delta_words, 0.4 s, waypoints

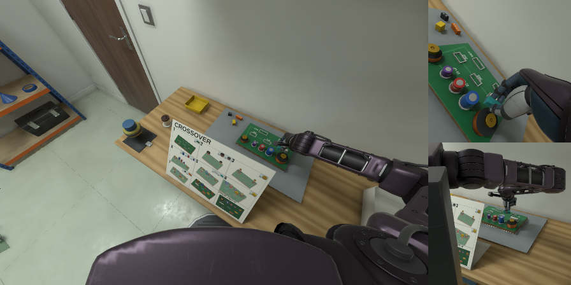R 312 570 339, -1 100 0, 34 0 94, 7, tips 12 28 105, 21 47 106, 5 49 105, -8 33 49, -18 33 44. Base. Camera 694, 0 84 54, 100 0 0

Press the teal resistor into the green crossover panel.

R left 25 down 40 away 80 cw 15 close 7t502514495i498492497m500494498r500500500l500501499 B500500500
